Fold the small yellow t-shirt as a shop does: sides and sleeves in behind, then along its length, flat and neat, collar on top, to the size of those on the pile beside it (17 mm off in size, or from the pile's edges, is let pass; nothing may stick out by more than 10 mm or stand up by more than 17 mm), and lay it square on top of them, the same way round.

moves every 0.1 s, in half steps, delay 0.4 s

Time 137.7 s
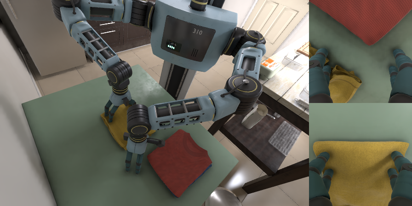C549 R480641355500600500578500562110t519437630i519563631m481563631r481437631e429555403 L503643308505600497480498402112t519566631i519434631m481433631r481566631e573570327

R492502512
R492500512
R494500510m500500501 Lm500506503
R495500509i500501500
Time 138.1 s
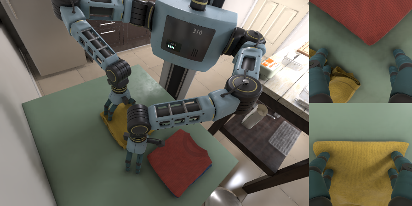C549 R479641357500600500578500562110t518437631i519563631m481563630r481437631e428555405 L503643308505600497480498402112t519566631i519434631m481433631r481566631e573570327

R495500509
R495500509
R496500507
R498502506 Lm500507502
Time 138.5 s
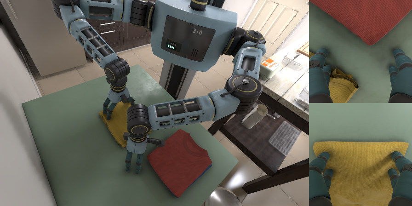C549 R478641358500600500578500563110t518437631i519563631m481563631r481437631e427555407 L503643308505600497480498402112t519566631i519434631m481433631r481566631e573570327

hold
Ri500499501
hold
Rt500500499
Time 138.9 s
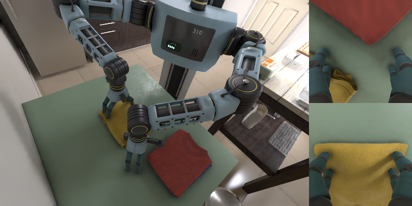C549 R477641359500600500578500563111t518437631i519564631m481563631r481437631e427555408 L503643308505600497480498402112t519566631i519434631m481433631r481566631e573570327

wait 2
Ri500499500
Rt501501500
Rm500499500
Rt501501501
Rt500500501 Lm500507503
hold
R499500504
R498500506
R496500507
R496500507 Lm500508502
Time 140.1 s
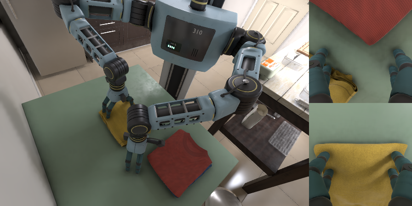C549 R477641359500600500578500563110t519437631i519563631m481563631r481437631e427556409 L503643308505600497480498402112t519566631i519434631m481434631r481566631e573570327

R495500509
R495500509
R496500507r500500501
R498502506r500500501 Lm500508503
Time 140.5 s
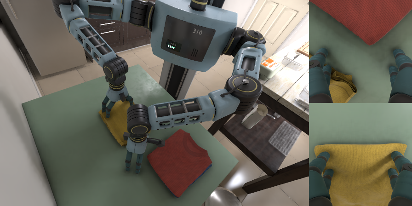C549 R476641360500600500578500562110t519437631i519563631m481563631r481437631e426556410 L503643308505600497480498402112t519566631i519434631m481434631r481566631e573570327

R499502504r500500499
Rm500500501r500500499
hold
hold
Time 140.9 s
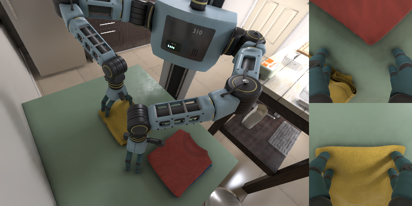C549 R476641361500600500578500563110t519437631i519563631m481563631r481437632e426556411 L503643308505600497480498402112t519566631i519434631m481434631r481566631e573570327

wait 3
Rm500500499
Rr500500501
Rt499500500 Lm500508504
Ri500501500
Rm500501500
Rr500501500 Lm500508503
hold
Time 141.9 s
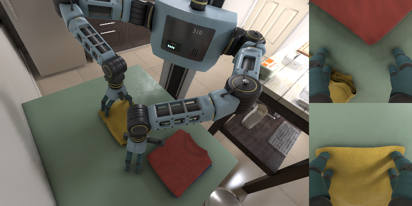C549 R475641362500600500578500563110t518437631i519563631m481563631r481437632e426556412 L503643308505600497480498402112t519566631i519434631m481434632r481566631e573570327

R499502502t501500500i500499500
R499502504 Lm500508502
R498502506
R496502507m500499500
R495502509
R495502509
R496502507
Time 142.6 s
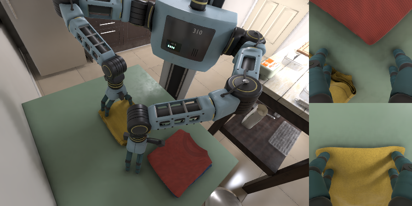C549 R475641362500600500578500563110t518437631i519563631m481564631r481437631e426556412 L503643308505600498480499402112t519566631i519434631m481434631r481566631e573570327

R498500506r500500499
hold
hold
Rt500501499
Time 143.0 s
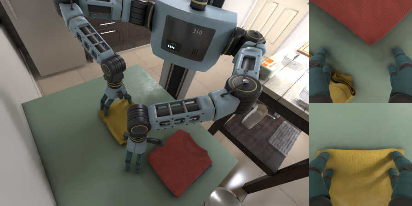C549 R474641363500600500578500563110t519437631i519563631m481563631r481437631e425556414 L503643308505600497480498402112t519566631i519434631m481434631r481566631e573570327

hold
Rr500500501
hold
Rt500499501 L504500498
L505490497
L508482494
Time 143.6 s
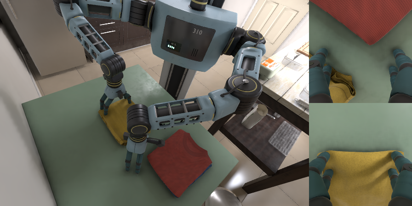C549 R474641364500600500578500563109t519438630i519563631m481563631r481437631e425556414 L503643308505600497480498402112t519566631i519434631m481434631r481566631e573570327

L508476494497500503500
R502494501 L507474495m500498499
R502488501502496501500m500499501 L507472498m500494498
R500478500502492501500 L506472500500498503500
R500470497500488500500 L507472504500496503500m500495499
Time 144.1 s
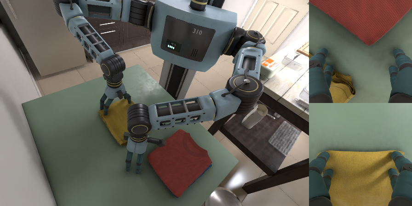C549 R474641363500600500578500563110t519437631i519563631m481563631r481437631e425556414 L504641307504600496480497402112t519566631i519434631m481441633r481566631e574568326

R503470497500488500500m500500499 L507478504502494501500
R503480500 L507486504
Rm500501500
Rm500501500
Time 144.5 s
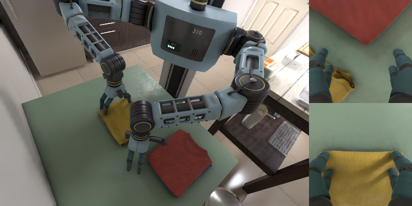C549 R474639363500600500576500565110t519437631i519563631m481563632r481437631e425555415 L504637307503600496481497402112t519566631i519434631m481436632r481566631e577566325

hold
hold
R501488498497492500500t500512500i500488500m500488500r500511500 L508486507500494503500t500488500i500512500m500512500r500488500
R501480496497486500500 L516474512503488505500
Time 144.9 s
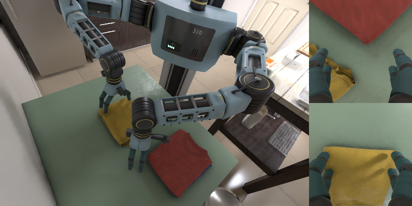C549 R474636363500600501573500568110t519437631i519563631m481563631r481437631e425555416 L505635307503600497483497402112t519566631i519434631m481433631r481566631e577565325

R500476494498478499500t500511500i500489500m500489500r500511500 L522468517503482505500t500489500i500511500m500510499r500489500
R499480492500474500500t500510499i500489499m500489499r500510499 L527468518505478504500t500489500i500511500m500509499r500490500
R496484489500470500500t500511500i500489500m500489500r500510500e504488493 L528474522503476503500t500489500i500511500m500510500r500489500
R495486485500468500500t500511500i500489500m500489500r500511500 L528478522503474503500t500489500i500511500m500511500r500490500
R493488481498464499500t500512500i500488500m500488500r500512500 L528482522502474504500t500489500i500511500m500511500r500490500
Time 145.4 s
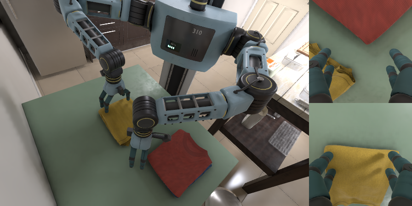C549 R473634363500600499570500572090t519447632i519553631m481554631r481446632e425554416 L506632308501600498487498401096t519556631i519443631m481443632r481556632e581564324

R494488479498460499500t500510500i500489500m500489500r500511500 L528486522502474504500t500489500i500511500m500510500r500490500
R494488476498456499500t500505500i500495500m500495500r500505500 L527492524502474504500t500494500i500511500m500511500r500489500
R494488473498454499500t500503500i500496500m500495500r500505500 L524498527502474501500t500495500i500504500m500509500r500496500
R494490471498454499500t500503499i500496499m500496499r500504499 L520502531502472501500t500497500i500505500m500504500r500495500
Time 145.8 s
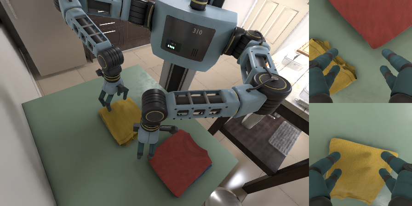C549 R472631360501600500553500584062t519462631i519540631m481540631r481459631e425552416 L511627312499600499504499400068t519541631i519457631m481456632r481544632e587561322

R495492469498452499500t500508498i500488498m500488498r500512498 L519502536500470503500t500497499i500504499m500503499r500496499
R497494470498452499500t500499500i500499500m500499500r500502500 L517502541500470503500t500490498i500516497m500514497r500483497
R500494470498454499500t500498501 L514504544500468503500t500496499i500505499m500506499r500495499
R500494470498454499500 L512504547502470501500t500502500i500498500m500499500r500502500
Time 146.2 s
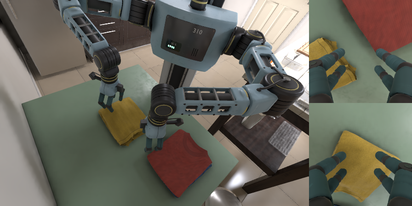C549 R471629356502600499532500595050t519467631i519534631m481534631r481465631e426552414 L514627316497600499517500402053t519534631i519465632m481465632r481536632e592561321

R502496470498456499500e512494471 L509506548500470500500t500505501
R508498467498456499500 L504506546499472502500i500495501
R512500462500456500500 L501506544499474502500
R519502458500456500500 L497504540500480503500
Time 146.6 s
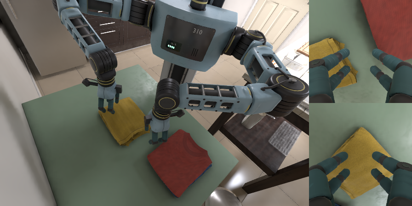C549 R470628350503600500501500600047t519468631i519531631m481531631r481469631e427552410 L517627324496600498537500407039t519528630i519473630m481473630r481527630e595560321

R523504453500456500500 L491506535502484501500
R525506450498456499500 L486506531502486501500
R528508450498458499500 L485508526500488500500
R528508453498464499500 L483508525500490500500
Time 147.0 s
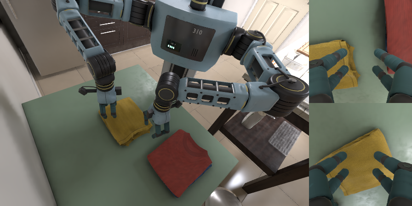C549 R471628344504600501478500598048t519468631i519532631m481532631r481468631e429551404 L517628330496600497550499414047t519532631i519468631m481468631r481532631e594561321

R529508458498470499500 L483508525500492500500
R529508464498476499500 L483510525500494500500
R526510470500482500500 L482510524500494500500
R527510476500486500500 L479512524500494500500
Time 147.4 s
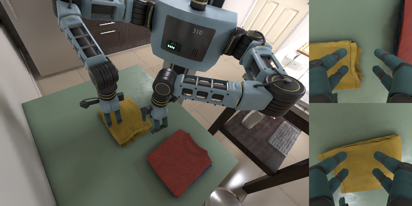C549 R476629336504600502454500589048t519468631i519532631m481532631r481468631e434552395 L515630335495600497557500418048t519532631i519468631m481468631r481532631e590561322

R527512478500488500500 L479512524
R527514484 L477512523502496501500
R526514488497494500500 L479512521
R519510493 L484508515
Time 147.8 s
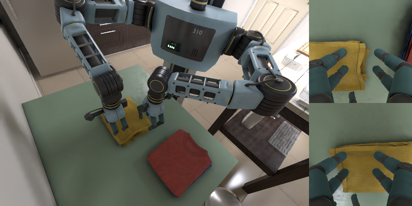C549 R480631329504600503442500581048t519468631i519532631m481532631r481468631e439554389 L511632339496600496561500420048t519532631i519468631m481468631r481532631e586563322

hold
hold
hold
hold
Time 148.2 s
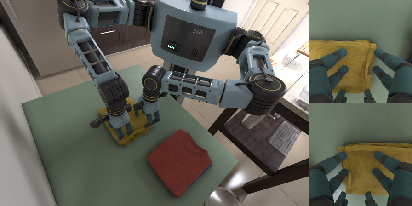C549 R484634326504600503438500578048t519468631i519532631m481532631r481468631e442555385 L507634343496600497562500422048t519532631i519468631m481468631r481532631e581564324

R500502503 L502502501
R500506503 L502506501
R500512503 L500512503
R500514503 L500516503
R502518504 L500518503
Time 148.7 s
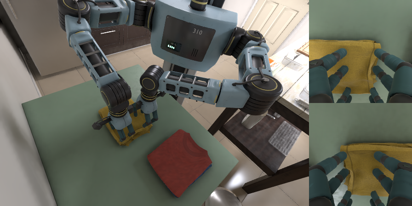C549 R485634326504600503438501578048t519468631i519532631m481532631r481468631e442556385 L507634343496600497562500422048t519532631i519468631m481468631r481532631e581564324

R502518504 L500518503
R502518504502500501500 L500518503
R499518504 L500518503
R499516504 L500516503
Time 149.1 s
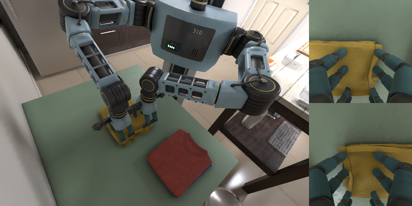C549 R485637326504600503438501578048t519468631i519532631m481532631r481468631e442557385 L506637343496600497562500422048t519532631i519468631m481468631r481532631e580566324

R500512503 L500512503498500499500
hold
hold
R502502501
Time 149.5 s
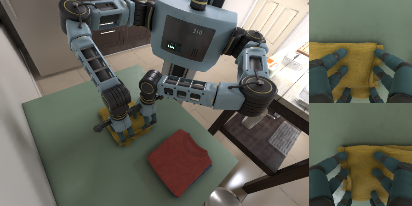C549 R485640327504600503438500578048t519468631i519532631m481532631r481468631e442558384 L506640344496600497562501422048t519532631i519468631m481468631r481532631e580567324

hold
Ri500501500
Rm500501500 Lm500500501
R500502503t500499499 L502502501
hold
R500504503 L502504501
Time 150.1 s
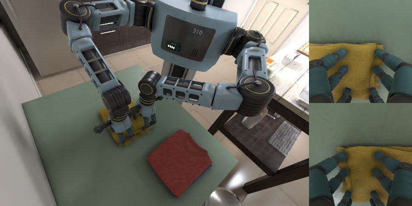C549 R485641327503600503438500578048t519467630i519532631m481532631r481468631e442559384 L506641344496600497562500422048t519532631i519468631m481468632r481532631e579568324

R502504501 L502504501
R502504501
R502504501 L502504501
R502506501t500500501 Lm500499500
Ri500502501 L502506501
Rt500501501
Rr500499500 Lm500499499
hold
R500506503m500501501
hold
Li500499500m500499501
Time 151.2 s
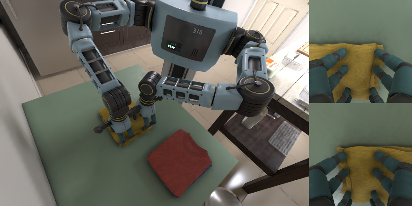C549 R485641327503600504437499578048t519468631i519532631m481532631r481468631e442559384 L506641344496600497562500422048t519532631i519468631m481468631r481532631e579568324

hold
Ri500502500
Rt500505500i500496500m500495500r500505500 Lt500495500i500504500m500504500r500495500
Ri500495500 Lm500505500
Rt500506500m500495500r500505500 Lt500495500i500504500
Rt500506500i500495500m500494500r500505500 L501506498t500495500i500505500m500505500r500495500
Rt500506500i500495500r500505500 Lt500495500m500505500r500495500
Rt500506500i500495500m500494500r500505500 Lt500495500r500495500
R503506500t500506500i500495500m500494500r500505500 Lt500495500i500504500m500505500r500495500
Rt500506500i500495500m500494500r500505500 Lt500495500i500504500r500495500
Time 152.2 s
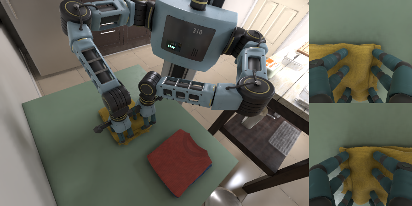C549 R484641327503600504437499578040t519473632i519529631m481529631r481472631e442559384 L506641344496600497562500422041t519527631i519470631m481471631r481528631e579568324

Rt500507500i500495500m500494500r500505500 L503506500t500495500i500501500m500505500r500495500
Rt500507500i500495500m500494500r500505500 Lt500495500i500499500r500495500
Rt500507500i500494500m500494500r500506500 Lt500494500m500499500r500495500
Rt500507499m500493499r500506500 Lt500494500r500495500
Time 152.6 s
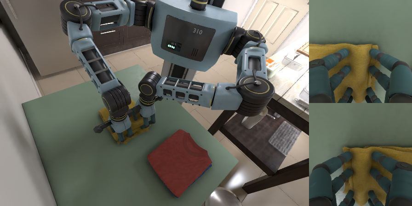C549 R485641327503600504438499578032t519479632i519527631m481525631r481478631e442559384 L506642344496600497562500422033t519522631i519472631m481474631r481523631e579568324

Rt500508499i500494500m500493499r500506500 Lt500494500r500495500
Rt500508499i500494499m500493499r500506499 Lt500494499i500499500r500495500
Rt500507499i500498499r500506499 Lt500493499r500495500
Rt500507499m500494499r500506499 Lr500495500
